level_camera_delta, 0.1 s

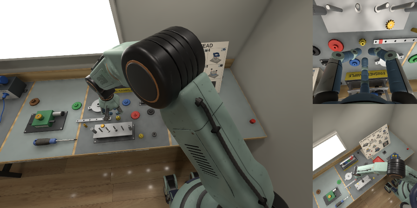R -220 618 346, -7 100 5, -89 -8 44, 20, tips 0 -18 146, 16 9 146, -16 9 146. Base. Head -6 58. Camera 700, 0 85 53, 100 0 0

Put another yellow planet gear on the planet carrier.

R498520498497499494500t500501500i500500500m500500500 B500500500
